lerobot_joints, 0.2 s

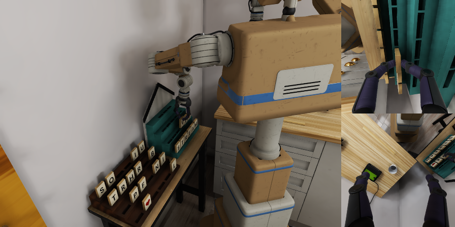R joints 126 3 -106 80 -84 38 73, 397 -101 1304, 0 0 -100, 0 100 0, 126, tips 0 -74 146, 0 74 147. L joints 68 33 -98 83 -69 -22 11, 394 294 945, 7 9 -99, 61 78 12, 7, tips 0 12 145, 0 -11 146. Torso joints 715. Base. Camera -705 515 1646, 85 -12 -51, -18 -98 -6
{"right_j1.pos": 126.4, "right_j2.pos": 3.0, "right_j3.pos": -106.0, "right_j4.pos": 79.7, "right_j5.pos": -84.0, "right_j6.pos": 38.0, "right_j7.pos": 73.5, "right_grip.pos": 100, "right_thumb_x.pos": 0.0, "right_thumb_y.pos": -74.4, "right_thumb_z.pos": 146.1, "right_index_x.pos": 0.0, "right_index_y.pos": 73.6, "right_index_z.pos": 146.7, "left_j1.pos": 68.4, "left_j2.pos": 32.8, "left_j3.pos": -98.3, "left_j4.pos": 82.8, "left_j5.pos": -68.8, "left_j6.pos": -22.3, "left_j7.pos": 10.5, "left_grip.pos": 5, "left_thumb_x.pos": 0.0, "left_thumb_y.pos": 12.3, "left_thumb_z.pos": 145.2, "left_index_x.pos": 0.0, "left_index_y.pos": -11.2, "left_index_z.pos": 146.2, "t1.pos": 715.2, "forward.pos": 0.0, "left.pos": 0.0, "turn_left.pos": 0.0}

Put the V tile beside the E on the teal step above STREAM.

{"right_j1.pos": 126.4, "right_j2.pos": 3.0, "right_j3.pos": -106.0, "right_j4.pos": 79.8, "right_j5.pos": -84.0, "right_j6.pos": 38.0, "right_j7.pos": 73.5, "right_grip.pos": 100, "right_thumb_x.pos": 0.0, "right_thumb_y.pos": -74.4, "right_thumb_z.pos": 146.1, "right_index_x.pos": 0.0, "right_index_y.pos": 73.6, "right_index_z.pos": 146.8, "left_j1.pos": 67.9, "left_j2.pos": 32.4, "left_j3.pos": -98.5, "left_j4.pos": 81.9, "left_j5.pos": -68.1, "left_j6.pos": -22.4, "left_j7.pos": 10.0, "left_grip.pos": 0, "left_thumb_x.pos": 0.0, "left_thumb_y.pos": 3.1, "left_thumb_z.pos": 141.6, "left_index_x.pos": 0.0, "left_index_y.pos": 3.0, "left_index_z.pos": 139.8, "t1.pos": 715.2, "forward.pos": 0.0, "left.pos": 0.0, "turn_left.pos": 0.0}
